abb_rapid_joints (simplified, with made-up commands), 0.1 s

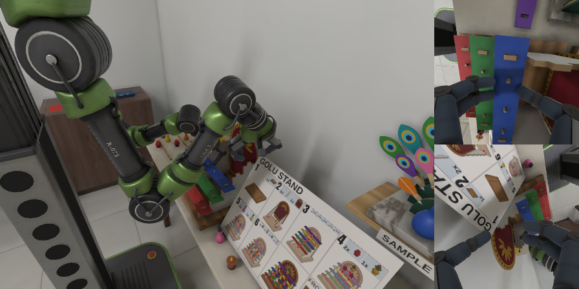R joints 21 8 140 15 -105 -162, 461 -290 292, 13 31 -94, -92 39 0, 46, tips 0 -32 129, 12 31 130, -12 31 130. L joints -47 6 110 -28 -87 -140, 427 -71 125, 0 1 -100, 100 -1 0, 32, tips 0 24 128, 12 -25 130, -12 -25 130. Torso joints 637. Base. Camera 110 -738 666, 40 76 -51, 88 -47 -1
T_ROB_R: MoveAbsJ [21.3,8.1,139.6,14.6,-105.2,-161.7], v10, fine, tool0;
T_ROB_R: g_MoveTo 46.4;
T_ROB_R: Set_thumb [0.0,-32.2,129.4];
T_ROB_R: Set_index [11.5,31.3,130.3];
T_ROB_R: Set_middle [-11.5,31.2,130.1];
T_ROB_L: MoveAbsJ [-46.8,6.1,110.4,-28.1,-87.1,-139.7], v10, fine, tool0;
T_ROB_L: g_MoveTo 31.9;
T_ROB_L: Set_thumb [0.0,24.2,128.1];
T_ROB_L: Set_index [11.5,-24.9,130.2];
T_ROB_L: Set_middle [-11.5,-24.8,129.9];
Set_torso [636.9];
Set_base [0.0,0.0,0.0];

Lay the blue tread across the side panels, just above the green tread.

T_ROB_R: g_MoveTo 46.9;
T_ROB_R: Set_thumb [0.0,-32.2,129.5];
T_ROB_R: Set_index [11.5,31.4,130.2];
T_ROB_R: Set_middle [-11.5,31.5,130.2];
T_ROB_L: MoveAbsJ [-46.8,6.0,110.3,-28.0,-87.0,-139.6], v10, fine, tool0;
T_ROB_L: g_MoveTo 34.4;
T_ROB_L: Set_thumb [0.0,25.7,128.3];
T_ROB_L: Set_index [11.5,-26.9,130.3];
T_ROB_L: Set_middle [-11.5,-26.8,130.2];
